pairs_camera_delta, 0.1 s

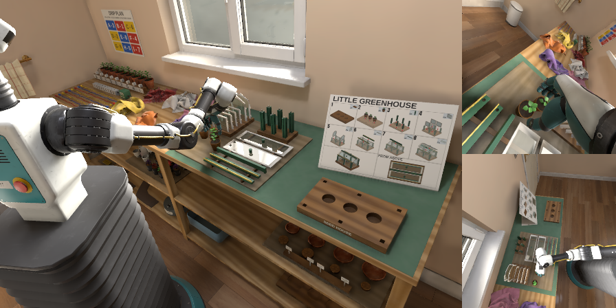R -85 -109 1347, 13 81 58, -81 -24 53, 66, tips 15 7 125, 21 87 126, 4 87 125, -12 88 122, -28 90 109. Base. Camera 1555, -13 -81 -58

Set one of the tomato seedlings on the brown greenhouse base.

position x=+0 y=-1 z=-2 rotation rx=+1.2 ry=+7.6 rz=+5.5 grip=+1 thumb thumb_x=+0 thumb_y=+0 thumb_z=+0 index index_x=+0 index_y=+0 index_z=+0 middle middle_x=+0 middle_y=+0 middle_z=+0 ring ring_x=+0 ring_y=+0 ring_z=+0 little little_x=+0 little_y=+1 little_z=+0 | base forward=+0 left=+0 turn_left=+0.0
